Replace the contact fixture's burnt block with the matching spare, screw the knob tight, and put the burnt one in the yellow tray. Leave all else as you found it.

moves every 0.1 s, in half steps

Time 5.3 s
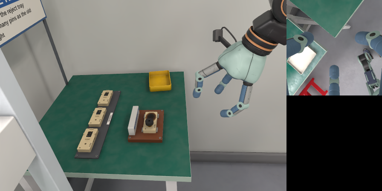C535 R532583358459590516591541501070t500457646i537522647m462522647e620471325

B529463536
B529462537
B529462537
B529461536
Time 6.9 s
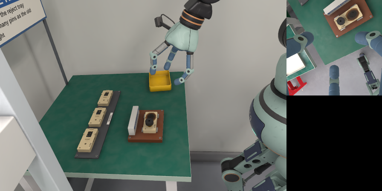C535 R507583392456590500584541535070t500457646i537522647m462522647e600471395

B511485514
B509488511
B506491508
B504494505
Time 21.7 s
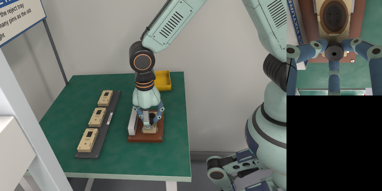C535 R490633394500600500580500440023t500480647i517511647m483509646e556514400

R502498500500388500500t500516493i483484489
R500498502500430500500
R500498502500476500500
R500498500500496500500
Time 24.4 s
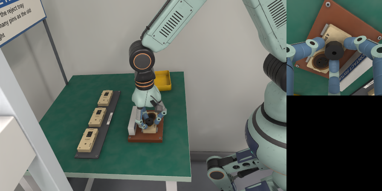C535 R490632395500600500402500520034t500475646i522513646m479512646e556514400

R500500500500618498500
R500500500500620498500
R500500500500618500500
R500500500500618500500
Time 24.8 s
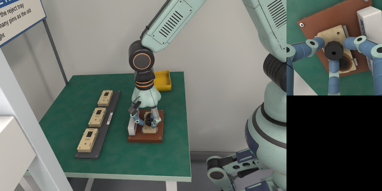C535 R490632395500600500454500589034t500475646i522513646m479512646e556514400

R500500500500618500500
R500500500500618500500
R500500500500620500500
R500500500500620500500
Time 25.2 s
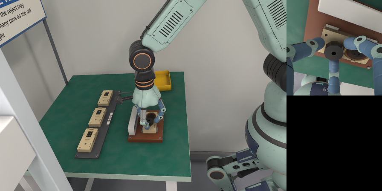C535 R489632395500600500541500591034t500475646i522513646m479512646e556514400

R500500500500620500500
R502500500500618500500
R502500500500612498500
R500500500500568498500
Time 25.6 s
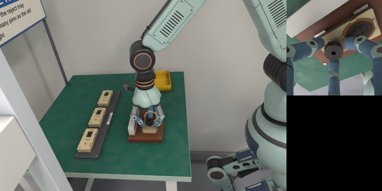C535 R490632395500600500595500532034t500475646i522513646m479512646e556514400

R498500500500524500500
hold
hold
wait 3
R500502498
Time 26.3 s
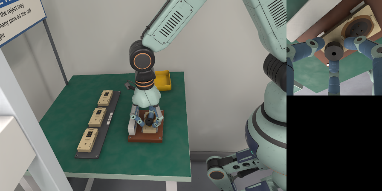C535 R489632395500600500596500528034t500475646i522513646m479512646e556514400

hold
hold
hold
R500500502500498500500t500505500i496498500m504498500
R500500502500496500500
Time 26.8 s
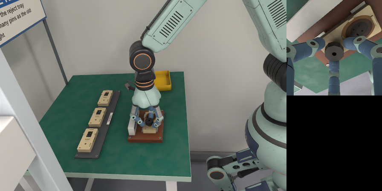C535 R489633395500600500596500529030t500477647i520512646m480511647e556514400

R500500500500492500500t500505500i496498500m504498500
R500500500500480500500t500501500i496498500m502499500
R500500500500442500500t500501499i499499499
R500500500500402500500t500507497i492495496m509495496
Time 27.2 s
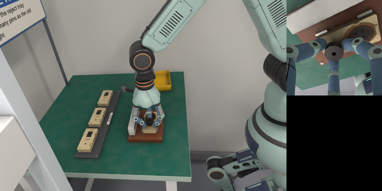C535 R489633395500600500582500557027t500479646i518511647m481510647e556514400

R500500500500384502500t500513495i486490492m516492492
R500500500500380502500t500515493i482488490m521490488
R500500500500382500500i483489490
R500500500500382500500m520491489
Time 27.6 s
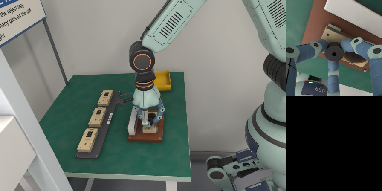C535 R490633394500600500508500600023t500481646i517510646m482509646e556514400

R500498500500380500500m520492490
R500498500500380500500
R500498500500380500500
R500498500500382502500
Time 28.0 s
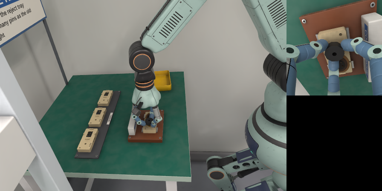C535 R490633394500600500427500568023t500481646i517510646m482509646e556514400

R500498500500382502500
R500498500500380500500
R500498500500380500500
R500498500500380500500
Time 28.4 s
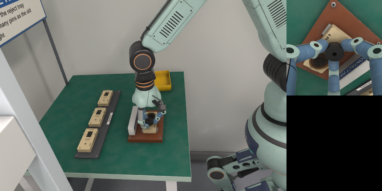C535 R490633395500600500401500485023t500481646i517510646m482509646e556514400

R500498500500380500500
R500498500500382500500
R500498500500382500500
R500498500500380500500
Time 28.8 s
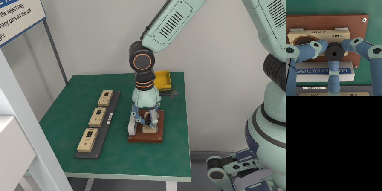C535 R490633395500600500449500414023t500481646i517510646m482509646e556514400

R500498500500380500500
R500498500500380500500
R500498500500380500500
R500498500500380500500t500513494m521492489
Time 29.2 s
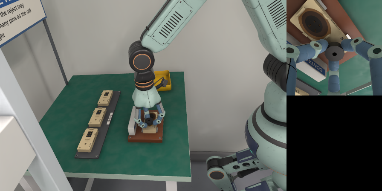C535 R489633395500600500536500407023t500481646i517510646m482509646e556514400

R500498500500380502500
R502498500500382502500
R502498500500382500500
R500498500500390500500
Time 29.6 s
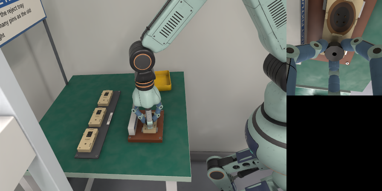C535 R489633395500600500595500469023t500481646i517510646m483510646e556514400

R500498500500430500500
R502498500500474500500
Rt500511495i484492492m518494491
Rt500508497i487494494m515496493
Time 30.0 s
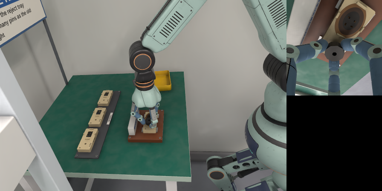C535 R489633394500600500599500489023t500481646i517510646m483510646e556514400

R500500500500502500500t500507497i489495495m512496495
R500500500500510500500t500503499i496498498m504498498
R502500502500524500500t500499500i501500500m499500500
R502500502500562500500t500497500i502501500m497501500
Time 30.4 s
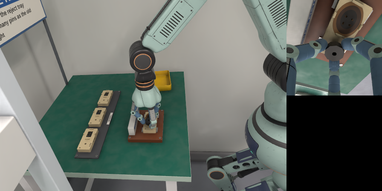C535 R490632395500600500597501474026t500479646i519510646m481511646e556514400

R500500500500600500500
R500500500500614498500
R500500500500618498500
R500500500500620500500
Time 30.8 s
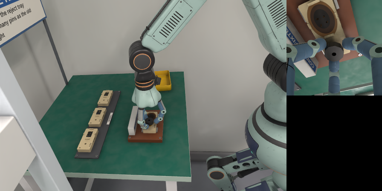C535 R490632395500600500545500411030t500477646i520511646m480511646e556514400

R500500500500618500500t500499500i501501500m499501500
R500500500500620500500
R500500500500620500500
R500500500500618500500t500499500
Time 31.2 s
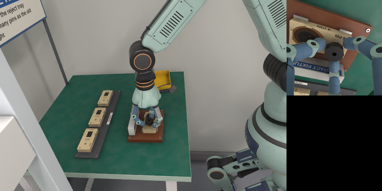C535 R490632395500600500458500409032t500477646i521512646m479512646e556514400

R500500500500620500500
R500500500500618498500
R500500500500618498500t500499500i501501500
R500500500500618500500
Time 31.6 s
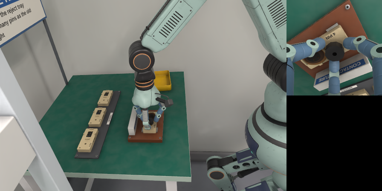C535 R490632395501600500403501475033t500476646i521512646m479512646e556514400

R500500500500620500500
R500500500500618500500
R500500500500620500500
R500500500500618500500
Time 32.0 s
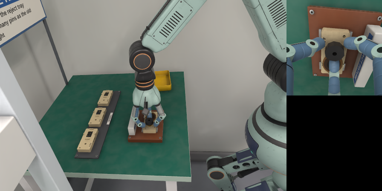C535 R490632395500600500420500560033t500475646i522513646m479512646e556514400

R500500500500618500500
R500500500500620500500
R500500500500620500500
R500500500500618500500
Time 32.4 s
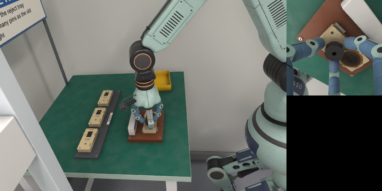C535 R490633395500600500497500600033t500475646i522513646m479512646e556514400

R500500500500618500500
R500500500500620500500
R500500500500618500500
R500500500500620500500
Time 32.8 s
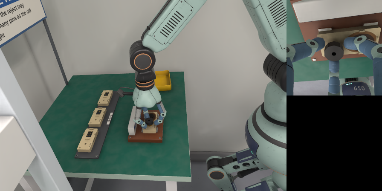C535 R490633395500600500576500565033t500475646i522513646m479512646e556514400

R500500500500610498500
R500500500500570500500
R500500500500524500500
hold
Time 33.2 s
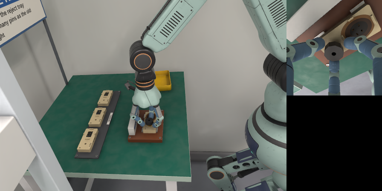C535 R490632395500600500596500528033t500475646i522513646m479512646e556514400

hold
R500500500500498500500t500504500i496498500m504498500
R500500500500494500500
R500500500500490500500m504498500
R500500500500480500500t500499500i496498500m504498500
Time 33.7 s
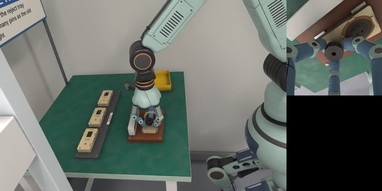C535 R490632395500600500595500532027t500478646i519511646m481511647e556514400

R500500500500444500500t500499500i499500500m501499500
R500500500500404500500t500506498i493495497m508496496
R500500500500384502500t500512495i486491492m515492492
R500500500500382502500t500516493i482489489m519490489
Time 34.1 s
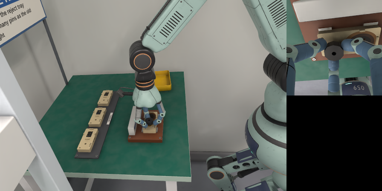C535 R490633395500600500560500580024t500479646i517511646m483509646e556514400

R500498500500378500500
R500498500500378500500
R500498500500382500500t500513494i484488490
R500498500500382500500
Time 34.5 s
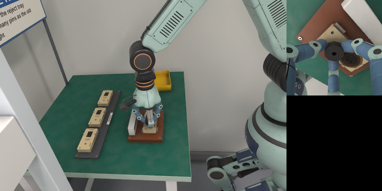C535 R490633395500600500474500596023t500480646i516512646m483508646e556514400

R500498500500380500500
R500498500500380500500i485487490m518492490
R500498500500380500500
R500498498498382500500
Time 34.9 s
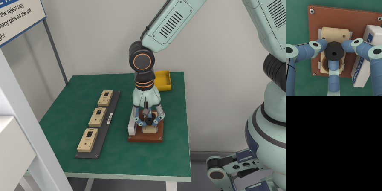C535 R490633395500600500408500540023t500480646i516511646m483509646e556514400

R502498498498380500500
R502498500500380500500
R502498500500380502500
R502498500500380500500
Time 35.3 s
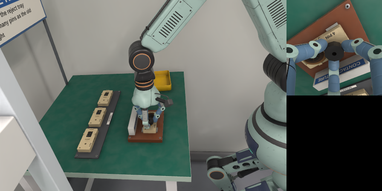C535 R489633395500600500411500454023t500480646i516511646m483509646e556514400

R502498500500380500500
R502498500500380500500
R502498500500382500500
R502498500500378500500
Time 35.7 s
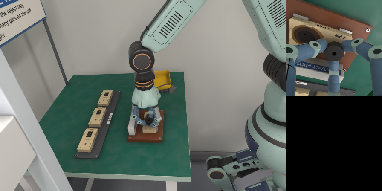C535 R489632395500600500480500402023t500480646i516511646m483509646e556514400

R502498500500378500500i485486491m518492491
R502498502500382502500
R502498502500380502500
R502498502500380500500
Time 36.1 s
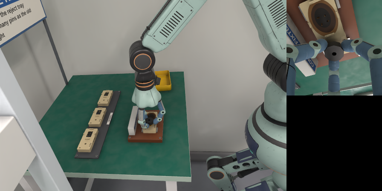C535 R489632394500600500556500417023t500480646i516511646m483509646e556514400

R500498502500380500500
R500498502500390500500
R500498502500432500500
R500498502500474500500
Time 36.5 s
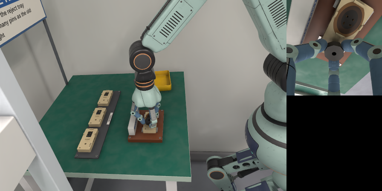C535 R490632394500600500599500488023t500480646i516511646m483509646e556514400

hold
hold
R500498502500510500500t500511495i489490493m514495493
R500498500500526500500t500504499i496496498m505498498
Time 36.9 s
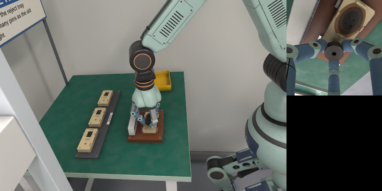C535 R490632394500600500599500488023t500479646i516511646m483509646e556514400

R500498500500564500500t500499500i501501500m499500500
R500500502500600500500t500497500i502502500m497501500
R500500502500614500500
R500500500500618500500
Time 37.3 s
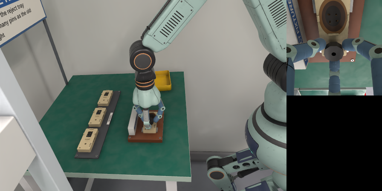C535 R490632395500600500580500439028t500477646i519512646m481511646e556513400

R500500500500618498500t500501500m500499500
R500500500500616498500m500499500
R500500500500614500500t500501500
R500500500500618500500
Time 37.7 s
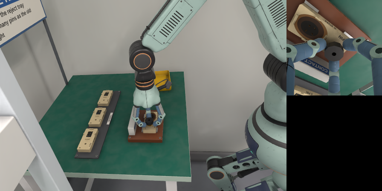C535 R490632395500600500494500400029t500477646i519512646m480511646e556514400

R500500500500618498500
R500500500500616498500
R500500500500616500500
R500500500500614500500
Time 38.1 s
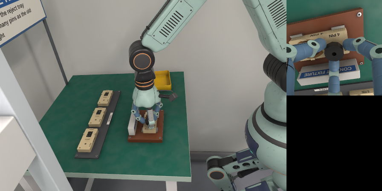C535 R490632394500600500419500442029t500477646i519512646m480511646e556514400

R500500500500616498500
R500500500500616498500
R500500500500616500500
R500500500500614500500
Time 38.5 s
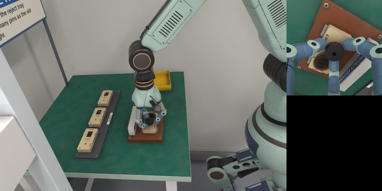C535 R490632395500600500403500525029t500477646i519512646m480511646e556514400

R500500500500616500500
R500500500500608500500
R500500500500566500500
R500500500500524500500i501500500m499501500
